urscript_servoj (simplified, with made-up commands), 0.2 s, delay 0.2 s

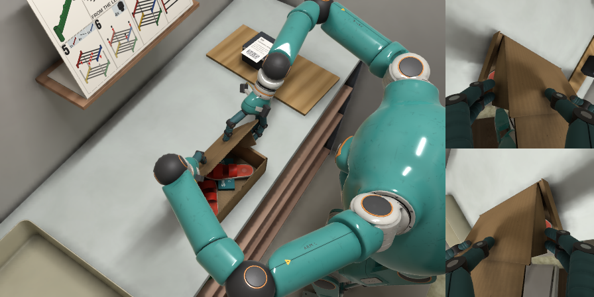R joints 112 55 -69 118 -94 67 38, 460 29 176, 23 43 -87, -54 -69 -48, 82, tips 0 -51 145, 12 49 147, -12 49 147. L joints 106 82 -73 97 -56 74 -48, 514 206 174, -3 -47 -88, 10 -88 47, 82, tips 0 50 145, 12 -48 147, -12 -49 146. Torso joints 408. Base. Camera 228 743 1195, 21 -53 -82, -93 -37 0
right: servoj([1.9614, 0.9558, -1.2043, 2.0569, -1.6345, 1.1647, 0.6718])
right: rq_move(88)
right: set_thumb([0.000, -0.051, 0.145])
right: set_index([0.012, 0.049, 0.147])
right: set_middle([-0.012, 0.049, 0.147])
left: servoj([1.8495, 1.4252, -1.2813, 1.6952, -0.9770, 1.2999, -0.8356])
left: rq_move(89)
left: set_thumb([0.000, 0.050, 0.145])
left: set_index([0.012, -0.048, 0.147])
left: set_middle([-0.012, -0.049, 0.146])
set_torso([0.408])
set_base([0.000, 0.000, 0.0000])

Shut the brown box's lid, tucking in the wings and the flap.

right: servoj([1.9729, 0.9138, -1.2497, 2.0974, -1.7327, 1.1982, 0.7664])
right: rq_move(91)
right: set_thumb([0.000, -0.049, 0.146])
right: set_middle([-0.012, 0.048, 0.146])
left: servoj([1.8158, 1.4775, -1.2867, 1.8102, -1.0538, 1.1948, -0.8029])
left: rq_move(92)
left: set_thumb([0.000, 0.050, 0.146])
left: set_index([0.012, -0.049, 0.147])
left: set_middle([-0.012, -0.048, 0.147])
